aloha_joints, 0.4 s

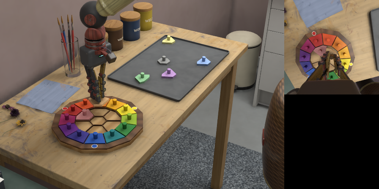R joints -3 39 22 66 0 52 38, 749 39 940, 1 -1 -100, -57 -82 0, 12. Torso joints 263. Base. Camera 339 1233 1721, 18 -83 -53, -98 -21 0
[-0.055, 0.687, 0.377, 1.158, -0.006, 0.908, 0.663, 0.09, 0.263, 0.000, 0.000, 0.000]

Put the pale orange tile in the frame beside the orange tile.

[-0.055, 0.691, 0.382, 1.159, -0.006, 0.895, 0.662, 0.00, 0.263, 0.000, 0.000, 0.000]
